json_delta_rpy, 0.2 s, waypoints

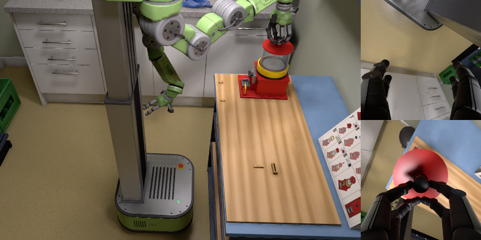R 557 162 1144, 3 -1 -100, 58 -82 2, 28, tips 18 -22 147, 18 22 147, -18 7 142, -18 -7 142. L -2 258 611, -44 24 -87, -80 -55 25, 126, tips 18 74 147, 18 -74 147, -18 -74 147, -18 74 147. Base. Camera 176 -1183 1939, -2 71 -70, 100 4 1

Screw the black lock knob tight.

{"right": {"position": {"x": 12.3, "y": -7.5, "z": 0.0}, "rotation": {"roll": 0.3, "pitch": -0.2, "yaw": 45.6}, "grip": 0.29, "thumb": {"thumb_x": 0.0, "thumb_y": -5.8, "thumb_z": -1.1}, "index": {"index_x": 0.0, "index_y": 5.9, "index_z": -1.0}, "middle": {"middle_x": 0.0, "middle_y": 9.8, "middle_z": 0.9}, "ring": {"ring_x": 0.0, "ring_y": -9.8, "ring_z": 0.9}}, "left": {"position": {"x": 0.5, "y": -0.4, "z": 0.2}, "rotation": {"roll": 0.6, "pitch": -0.1, "yaw": 0.3}}, "base": {"forward": -0.1, "left": 0.2, "turn_left": 0.0}}
